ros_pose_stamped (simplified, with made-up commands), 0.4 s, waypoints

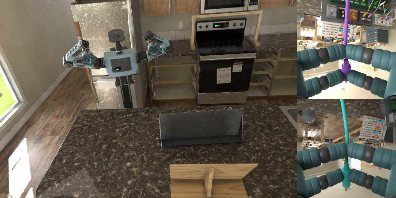R 460 -234 485, 79 21 -58, -26 97 0, 0, tips 19 -4 108, 19 6 108, -19 9 107, -19 -10 107. L 461 305 482, 81 13 -57, -17 99 -1, 0, tips 19 4 107, 19 -6 108, -19 -9 108, -19 9 107. Base. Camera 2122 35 1146, -84 8 -54, 15 98 -8
right_pose: {position: {x: 0.4605, y: -0.2335, z: 0.4848}, orientation: {x: -0.116, y: 0.881, z: 0.060, w: 0.455}}
right_gripper: {position: 0.0000}
right_thumb: {thumb_x: 0.0186, thumb_y: -0.0043, thumb_z: 0.1076}
right_index: {index_x: 0.0186, index_y: 0.0059, index_z: 0.1082}
right_middle: {middle_x: -0.0186, middle_y: 0.0094, middle_z: 0.1068}
right_ring: {ring_x: -0.0186, ring_y: -0.0104, ring_z: 0.1070}
left_pose: {position: {x: 0.4614, y: 0.3054, z: 0.4823}, orientation: {x: -0.077, y: 0.883, z: 0.035, w: 0.461}}
left_gripper: {position: 0.0000}
left_thumb: {thumb_x: 0.0186, thumb_y: 0.0039, thumb_z: 0.1073}
left_index: {index_x: 0.0186, index_y: -0.0056, index_z: 0.1075}
left_middle: {middle_x: -0.0186, middle_y: -0.0095, middle_z: 0.1076}
left_ring: {ring_x: -0.0186, ring_y: 0.0089, ring_z: 0.1070}
base: {forward: 0.0000, left: 0.0000, turn_left: 0.000}

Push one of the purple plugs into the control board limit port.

right_pose: {position: {x: 0.4602, y: -0.2335, z: 0.4849}, orientation: {x: -0.116, y: 0.881, z: 0.060, w: 0.455}}
right_gripper: {position: 0.0003}
right_thumb: {thumb_x: 0.0186, thumb_y: 0.0077, thumb_z: 0.0968}
right_index: {index_x: 0.0186, index_y: -0.0134, index_z: 0.0887}
right_middle: {middle_x: -0.0186, middle_y: -0.0081, middle_z: 0.0905}
right_ring: {ring_x: -0.0186, ring_y: 0.0073, ring_z: 0.0913}
left_pose: {position: {x: 0.4615, y: 0.3056, z: 0.4823}, orientation: {x: -0.078, y: 0.883, z: 0.035, w: 0.461}}
left_thumb: {thumb_x: 0.0186, thumb_y: -0.0089, thumb_z: 0.0962}
left_index: {index_x: 0.0186, index_y: 0.0124, index_z: 0.0899}
left_middle: {middle_x: -0.0186, middle_y: 0.0086, middle_z: 0.0905}
left_ring: {ring_x: -0.0186, ring_y: -0.0078, ring_z: 0.0912}
base: {forward: 0.0000, left: 0.0114, turn_left: -0.016}
